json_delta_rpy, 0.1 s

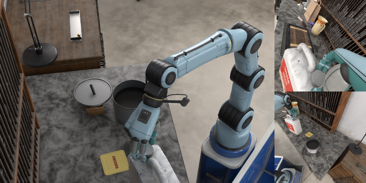R 321 598 265, 0 0 -100, -10 99 0, 53, tips 17 20 148, 28 91 150, 7 91 149, -12 49 69, -26 48 62. Camera -149 1245 1378, 42 -54 -72, -80 -60 -2

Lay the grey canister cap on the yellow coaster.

{"arm": {"rotation": {"roll": -0.1, "pitch": 0.1, "yaw": -8.2}, "grip": 0.50, "ring": {"ring_x": 0.1, "ring_y": -0.9, "ring_z": 6.1}, "little": {"little_x": -0.9, "little_y": -0.2, "little_z": -0.6}}}
